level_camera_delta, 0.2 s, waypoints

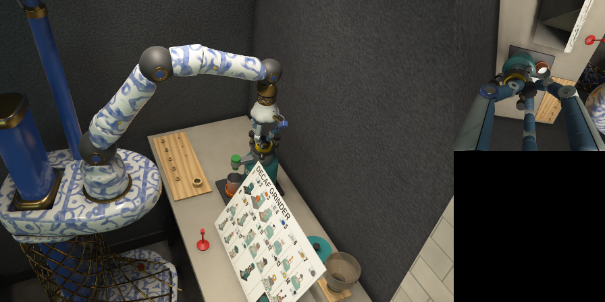R 136 864 1023, 0 100 -1, -100 0 -7, 21, tips 0 -18 147, 16 9 147, -16 9 146. Base. Camera 1957, 1 67 74, 100 -2 0

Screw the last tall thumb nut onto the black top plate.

R505517496500493499485t500513494i483489491m515491492 B500500500
